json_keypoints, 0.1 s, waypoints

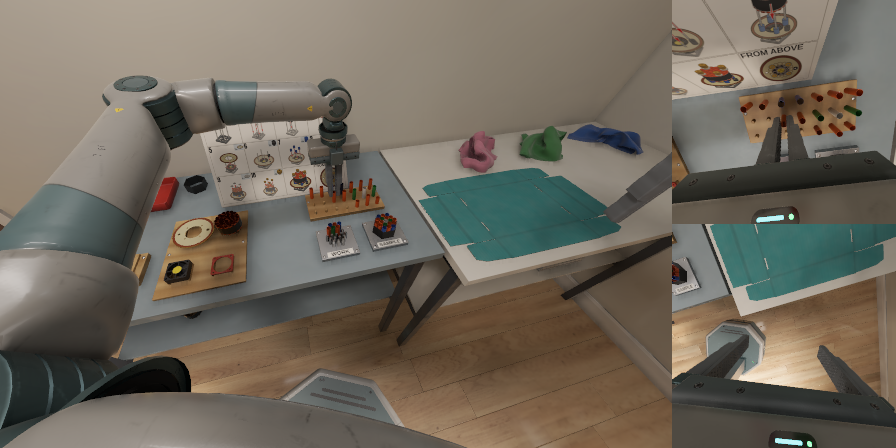R 447 -434 264, 0 0 -100, 0 -100 0, 128. L 648 119 61, 0 0 -100, 41 -91 0, 11. Base. Head 11 49. Camera 132 13 511, 64 12 -75, 19 -98 0
{"right": {"points": [447.0, -434.3, 384.5, 446.7, -360.1, 264.6, 446.7, -508.1, 264.3]}, "left": {"points": [647.4, 119.1, 180.9, 653.9, 104.9, 61.0, 641.2, 133.1, 60.9]}, "base": [0.0, 0.0, 0.000], "head": [0.189, 0.851]}

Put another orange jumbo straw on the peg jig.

{"right": {"points": [446.8, -434.2, 384.3, 446.6, -360.0, 264.4, 446.7, -508.0, 264.3]}, "left": {"points": [643.2, 117.6, 215.0, 649.1, 105.0, 95.0, 637.8, 130.6, 95.0]}, "base": [-0.5, -0.3, 0.000], "head": [0.179, 0.849]}
